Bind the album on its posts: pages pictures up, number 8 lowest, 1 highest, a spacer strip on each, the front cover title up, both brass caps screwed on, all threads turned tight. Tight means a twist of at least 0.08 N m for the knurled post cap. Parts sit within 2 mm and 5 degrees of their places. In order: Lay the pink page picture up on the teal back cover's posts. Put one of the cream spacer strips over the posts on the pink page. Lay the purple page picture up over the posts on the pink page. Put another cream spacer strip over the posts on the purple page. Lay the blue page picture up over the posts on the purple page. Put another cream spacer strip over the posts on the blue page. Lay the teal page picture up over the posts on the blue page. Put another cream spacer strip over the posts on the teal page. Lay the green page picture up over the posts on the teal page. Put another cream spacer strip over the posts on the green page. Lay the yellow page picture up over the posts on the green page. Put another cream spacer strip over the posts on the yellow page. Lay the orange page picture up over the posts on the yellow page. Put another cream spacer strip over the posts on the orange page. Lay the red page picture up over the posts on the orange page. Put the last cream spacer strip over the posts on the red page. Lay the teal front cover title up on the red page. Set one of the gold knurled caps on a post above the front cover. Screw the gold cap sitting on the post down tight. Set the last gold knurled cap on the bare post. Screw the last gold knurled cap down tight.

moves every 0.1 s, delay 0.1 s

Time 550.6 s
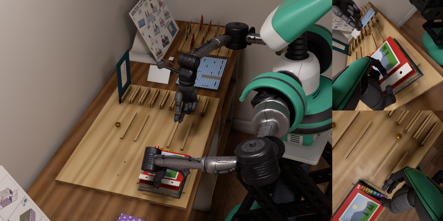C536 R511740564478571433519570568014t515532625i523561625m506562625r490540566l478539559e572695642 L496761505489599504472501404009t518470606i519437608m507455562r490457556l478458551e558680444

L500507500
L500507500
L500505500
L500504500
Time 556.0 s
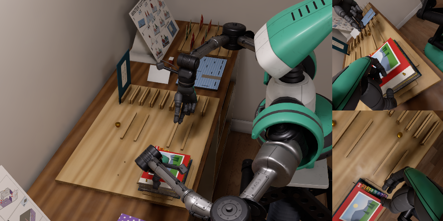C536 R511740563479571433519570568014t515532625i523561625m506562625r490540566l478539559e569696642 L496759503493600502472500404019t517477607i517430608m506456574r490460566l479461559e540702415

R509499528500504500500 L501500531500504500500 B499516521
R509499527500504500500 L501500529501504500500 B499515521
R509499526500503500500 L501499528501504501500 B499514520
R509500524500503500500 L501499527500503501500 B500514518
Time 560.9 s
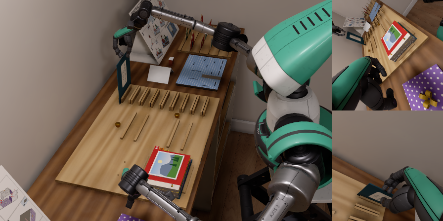C536 R457717646505600494406506534014t515532625i523561625m506562625r490540566l478539559e559688625 L476743471470595508475500403019t517477607i517430608m506456574r490460566l479461559e547702394

R490497514504493503500
R495498507502496502500
hold
hold
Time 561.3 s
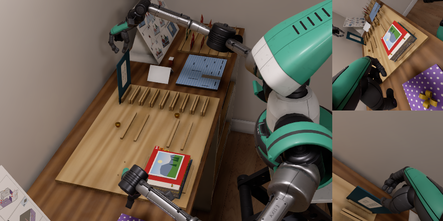C536 R453717652502600499403502525014t515532625i523561625m506562625r490540566l478539559e554687622 L476743471470595508475500403019t517477607i517430608m506456574r490460566l479461559e547702394

hold
R501503500500501500500
R502506501501501501500
R503511502501501501500
R504515502501502501500
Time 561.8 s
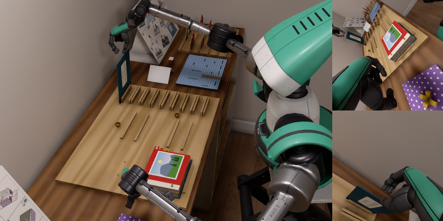C536 R453718652501600500403501525014t515532625i523561625m506562625r490540566l478539559e555687623 L476743471470595508475500403019t517477607i517430608m506456574r490460566l479461559e547702394

R504518502e510505506
R504519502500502501500e509505506
R502518502e505504504
R501517500
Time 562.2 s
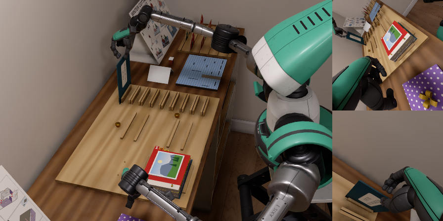C536 R455725653500600501404500528014t515532625i523561625m506562625r490540566l478539559e559690625 L476743471470595508475500403019t517477607i517430608m506456574r490460566l479461559e547702394

R500512500
R500507500
R500504500
hold
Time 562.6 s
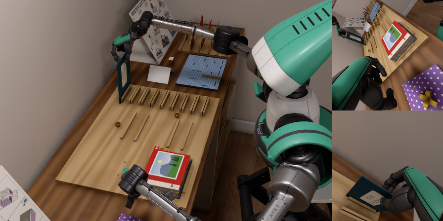C536 R455730653500600501404499528014t515532625i523561625m506562625r490540566l478539559e560692626 L476743471470595508475500403019t517477607i517430608m506456574r490460566l479461559e547702394

hold
Rt500504500i500498500m500497500
Rt500506500i500496500m500495500
Rt500506500m500495500
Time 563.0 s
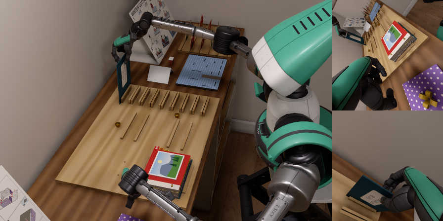C536 R455731653500600501404499528011t515534625i524560625m506560625r490540566l478539559e560692626 L476743471470595508475500403019t517477607i517430608m506456574r490460566l479461559e547702394

Rt500506500i500496500m500495500
Rt500505500i500496500m500495500
Rt500505500i500496500m500495500
Rt500501499i500495500m500500499
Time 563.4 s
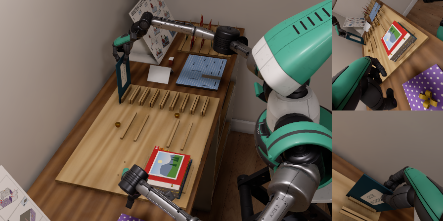C536 R455731653500600501404499528001t515539625i524555625m506555626r490540566l478539559e560692626 L476743471470595508475500403019t517477607i517430608m506456574r490460566l479461559e547702394

Rt501503499i500499500m500498499
Rt501509497i499498499m500496498r500500499
Rt501514495i499497498m499493497r500500497l501500497
Rt502516494i499495497m499492496
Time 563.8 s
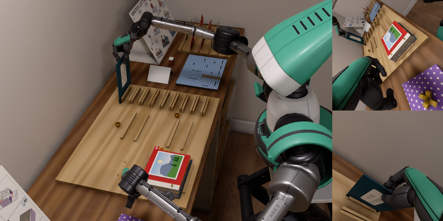C536 R455731653500600501404499528000t515540625i524554626m507554626r490540565l478539559e560692626 L476743471470595508475500403019t517477607i517430608m506456574r490460566l479461559e547702394

Ri499494498r500500497
Rt502514495r500500497l501500498
Rr500500497l501501498
Rr500500497l500500498
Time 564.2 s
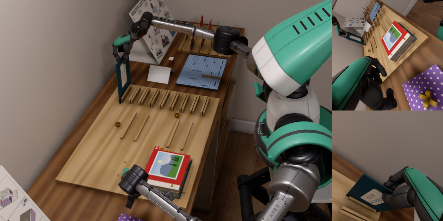C536 R455731653500600501404499528000t515541625i524554625m506554626r490540561l479539555e560692626 L476743471470595508475500403019t517477607i517430608m506456574r490460566l479461559e547702394

Rr500500497l500500498
R501498500
R501496500r500501498l500501498
R500492500
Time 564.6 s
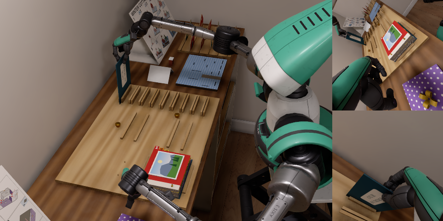C536 R455730653500600501404499528000t515541625i524554625m506554626r491540558l479540553e560692626 L476743471470595508475500403019t517477607i517430608m506456574r490460566l479461559e547702394

R500487499
R499482494499500500500t501514495i498494497r499501499l500501499
R497480488496500501500
R494481475492500502500
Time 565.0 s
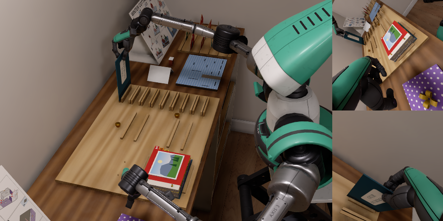C536 R455725652499600500404500528000t515541625i523554625m506554625r490541557l478541551e559690626 L476743471470595508475500403019t517477607i517430608m506456574r490460566l479461559e547702394

R491484464487500504500m500493497r500502499
R489486455484499504500
R489487452483500504500
R494488454483502502500
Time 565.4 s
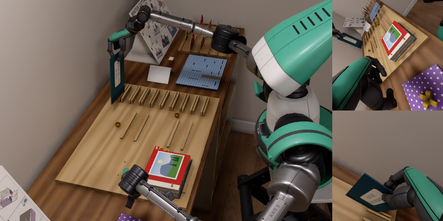C536 R450718636494598481404500528000t515541625i523554625m507554626r490543556l478541551e558690625 L476743471470595508475500403019t517477607i517430608m506456574r490460566l479461559e547702394

R501491459484504499500e503498502
R510493466485506495500e507496504
R516494471486508492500e507498504
R520495474486509490500
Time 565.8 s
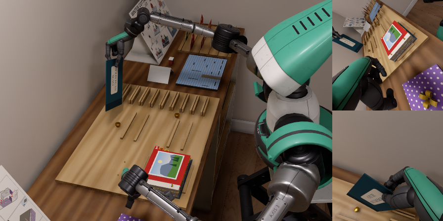C536 R452715619495592461406509534000t515541625i523554625m507554626r490543556l478541551e559690626 L476744471470595508475500403019t517477607i517430608m506456574r490460566l479461559e547702394

R522496475486509489500
R522496475486509489500
R522496475486509489500
R522496475486509489500
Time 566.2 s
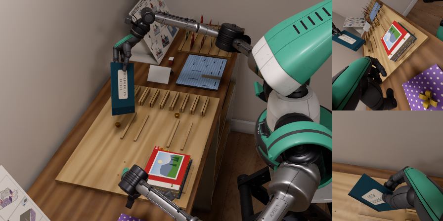C536 R460713607501583444414530542000t515541625i523554625m507554626r490543556l478541551e563690628 L476744471470595508475500403019t517477607i517430608m506456574r490460566l479461559e547702394

R522496476486509489500
R522496475486509489500
R522496475486509489500
R522497474486509489500
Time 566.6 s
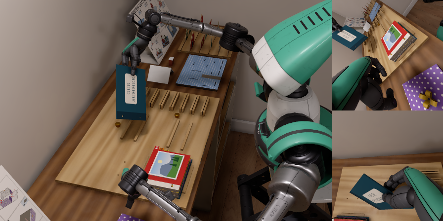C536 R470711596504569428427551545000t515541625i523554625m507554626r490543556l478541551e567690630 L476743471470595508475500403019t517477607i517430608m506456574r490460566l479461559e547702394

R522499474486509489500
R522504474486509489500
R522509475486509489500
R523517475486509489500
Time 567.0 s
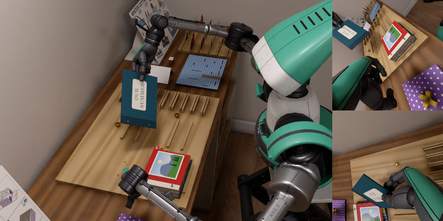C536 R478711585502554416442569543000t515541625i523554625m507554625r490543556l478541551e572691632 L476743471470595508475500403019t517477607i517430608m506456574r490460566l479461559e547702394

R523522475486509489500
R522525474486509489500
R522525474486509489500
R523525474486509489500
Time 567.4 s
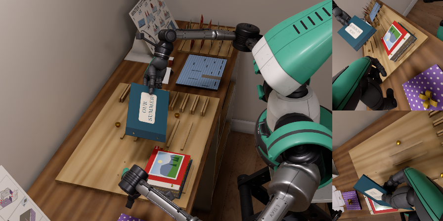C536 R487720574497536407459585534000t515541625i523554625m507554625r490543556l478541551e580693634 L476743471470595508475500403019t517477607i517430608m506456574r490460566l479461559e547702394

R523524474486509489500
R523524474486509489500
R523525473486509489500
R523525473486509490500
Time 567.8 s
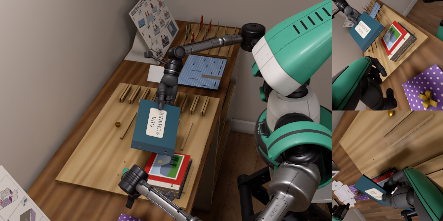C536 R496729562488518402477595520000t515540625i523554625m507554625r490543556l478541551e587693636 L476743471470595508475500403019t517477607i517430608m506456574r490460566l479461559e547702394

R523525474487509490500
R522525475487509490500
R520526476488508490500
R515527481491506493500
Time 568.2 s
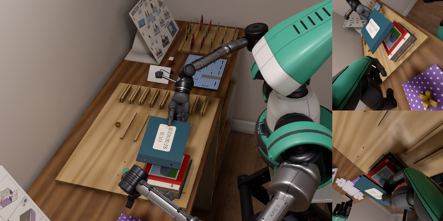C536 R505739551477501403493600503000t515540625i523554625m507554625r490543556l478541551e592694636 L476743471470595508475500403019t517477607i517430608m506456574r490460566l479461559e547702394

R509527486494504495500
R504522492
R501516497
R500508500
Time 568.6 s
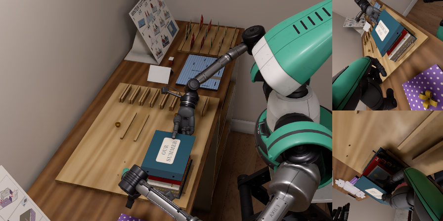C536 R508749546472496404499600496000t515540625i523554625m507554625r490543556l478541551e591697636 L476743471470595508475500403019t517477607i517430608m506456574r490460566l479461559e547702394

hold
hold
Ri499495498
hold
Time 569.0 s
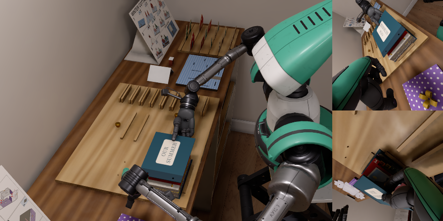C536 R508751546472496404499600496000t515540625i523554625m507554625r490543556l478541551e590697636 L476743471470595508475500403019t517477607i517430608m506456574r490460566l479461559e547702394

R500500499
R499502499500500501500
R498504499500499502500
R497506499
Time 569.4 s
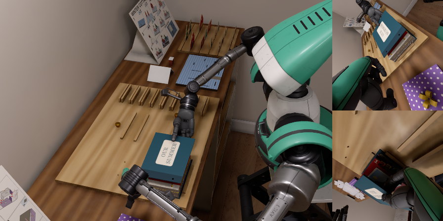C536 R508751546472496404498600497000t515540625i523554625m507554625r490543556l478541551e590698635 L476743471470595508475500403019t517477607i517430608m506456574r490460566l479461559e547702394

R497508499500499501500
R498508499501499501500
R499507499501499501500
R499507500
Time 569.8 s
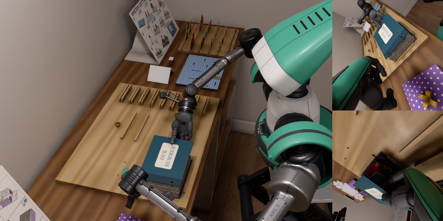C536 R507754546474496404496600497000t515540625i523555625m507554625r490543556l478541551e588700635 L476743471470595508475500403019t517477607i517430608m506456574r490460566l479461559e547702394

R500507500
R500506500e497499500
R500504500
R499502500
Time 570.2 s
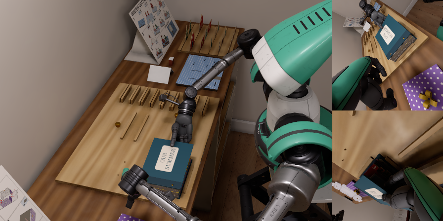C536 R507757546474496403496600497000t515540625i523555625m507554625r490543556l478541551e587700635 L476744471470595508475500403019t517477607i517430608m506456574r490460566l479461559e547702394

R500502500
hold
hold
hold
R501499500502500500500t500507498i500497500m499496499
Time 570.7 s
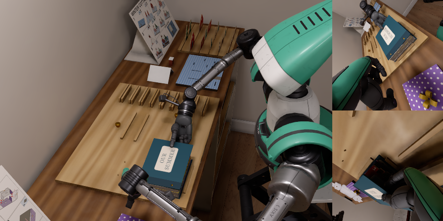C536 R507758546474496403496600498000t515540625i523554625m507554625r490543556l478541551e586700635 L476743471470595508475500403019t517477607i517430608m506456574r490460566l479461559e547702394

R501499499505500499500t500499500i500499500m500499500
R501499499510500497500i500501500m500501500
R500498499514500495500t500499499i500502499m500502499
R501498500517500494500t500499500i500503500m500503500
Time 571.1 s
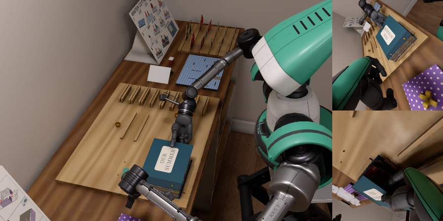C536 R507758546474504403498600505001t515538625i523555625m507554626r490543556l478541551e586700635 L476743471470595508475500403019t517477607i517430608m506456574r490460566l479461559e547702394

R500498500519500494500t500498500i500503500m500503500
R500498500519500495500t500493500i500507500m500506500r500500503l500500502
R500499499519501495500i500506500r500499504l500499503
R500499499519501494500t500496500r500498507l501498506
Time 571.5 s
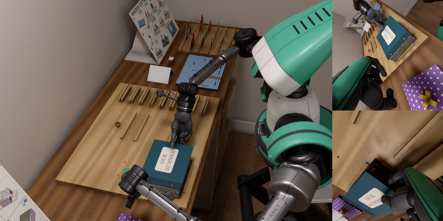C536 R507759546475530408506595530008t515536625i523560625m507559626r490543557l478541552e581699634 L476743471470595508475500403019t517477607i517430608m506456574r490460566l479461559e547702394

R500498499519501494500m499500500
R500498499519500494500r500501503l500500503
R500499499518500495500i500498500r500500502l500500502
R501499504516501495500m500499499r500500502e477495491
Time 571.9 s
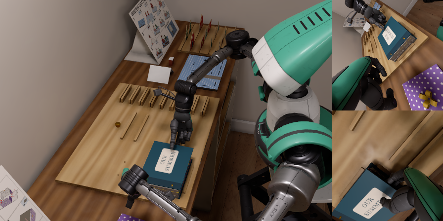C536 R507759546478556420513583554016t515531625i523564625m506562626r490541563l479540557e572699631 L476743471470595508475500403019t517477607i517430608m506456574r490460566l479461559e547702394

R503499510513501496500e487494495
R505497519508500497500r500499501l500500501
R507494526r500499501
R508485531501500500500
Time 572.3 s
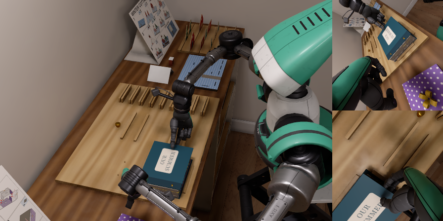C536 R508759550481571432518571568015t515531625i523562625m506561625r490541565l479539559e567698629 L476744471470595508475500403019t517477607i517430608m506456574r490460566l479461559e547702394

R509475531
R508466530
R507463527
R505470520
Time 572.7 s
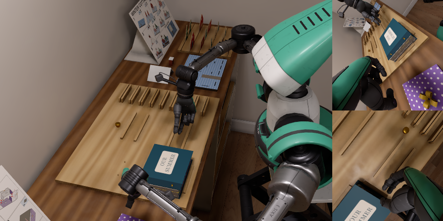C536 R511750563481571433518570569015t515531625i523562625m506561625r490540566l478539559e579694634 L476743471470595508475500403019t517477607i517430608m506456574r490460566l479461559e547702394

R504480513
R501490506
hold
hold
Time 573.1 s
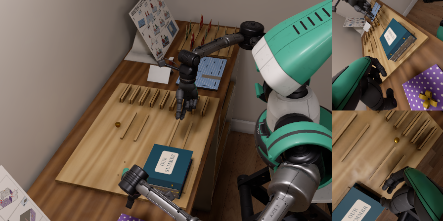C536 R513740569481571432518570569015t515531625i523562625m506561625r490540566l478539559e585691635 L476743471470595508475500403019t517477607i517430608m506456574r490460566l479461559e547702394

R500500500
R500500500501499500500t500498499i500503500m500503500
R498501501501497500500t500492499i500508500m500509500
R493502503502495501500t500491500i500509501m500510501
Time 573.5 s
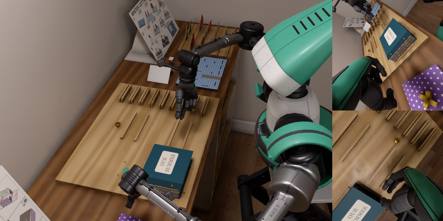C536 R513740569482572433518570570018t515530624i523563625m506563625r490540566l478539559e585691635 L476743471470595508475500403019t517477607i517430608m506456574r490460566l479461559e547702394

R487504505504491503500i500506500
R482505507506486505500
R478506508507483505500
R477506508507483506500
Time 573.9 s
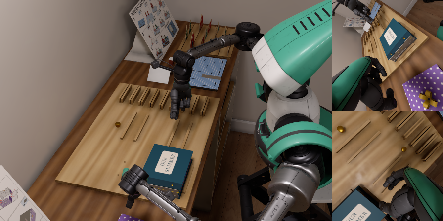C536 R507742572489575435503566575034t515522625i523571625m506572626r490540566l478539559e581692634 L476743471470595508475500403019t517477607i517430608m506456574r490460566l479461559e547702394

R477507508507483506500
R477507509507483506500
R477506509508482506500e486499495
R478506509508482506500
